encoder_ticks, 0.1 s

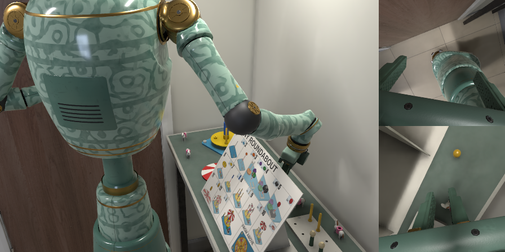R joints -41 32 38 86 92 -90 98, 97 -550 121, 11 24 -96, 92 -39 0, 22. L joints -11 37 -37 130 46 -105 -104, 236 198 177, 21 -3 -98, -12 -99 0, 110. Torso joints 555. Base. Camera -1016 -500 866, 86 21 -46, 22 -98 -4
1584,2417,2483,3022,3096,1026,3168,22,1923,2470,1629,3526,2566,852,860,110,555,0,0,2048

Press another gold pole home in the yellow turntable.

1557,2407,2552,2944,3144,1038,3140,23,1924,2469,1630,3527,2567,850,861,110,554,0,0,2048
